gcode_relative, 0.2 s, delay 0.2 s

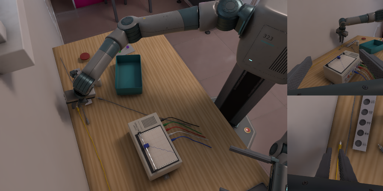R 673 -681 71, 13 -41 -90, -85 43 -31, 19. L 616 31 287, 17 -97 -16, -98 -18 6, 128. Base. Camera 892 -102 948, -44 -32 -84, -57 82 -1

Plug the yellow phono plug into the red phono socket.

T1 G91 G1 X-2.7 Y-3.8 Z-9.3 A4.9 B-0.7 C1.3 S18.5
